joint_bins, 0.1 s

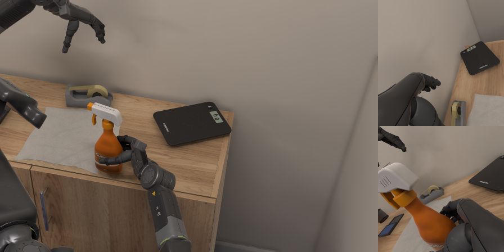R joints 82 27 -78 99 -67 28 -146, 457 137 871, -56 76 -34, 80 60 0, 72, tips 15 3 124, 21 90 125, 4 90 125, -12 91 122, -27 92 108. L joints 132 66 -76 96 88 -98 29, 503 371 1087, 0 0 -100, -100 0 0, 96, tips 15 12 123, 21 -106 124, 4 -106 125, -13 -107 122, -28 -104 102. Torso joints 145. Camera -88 -942 1990, 46 61 -64, 82 -56 6

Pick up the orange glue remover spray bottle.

128 128 128 128 128 128 128 188 128 129 128 128 126 128 128 126 128 128 127 128 128 125 128 128 128 128 128 128 128 128 255 128 128 128 128 128 128 128 128 128 128 128 128 128 128 128 128
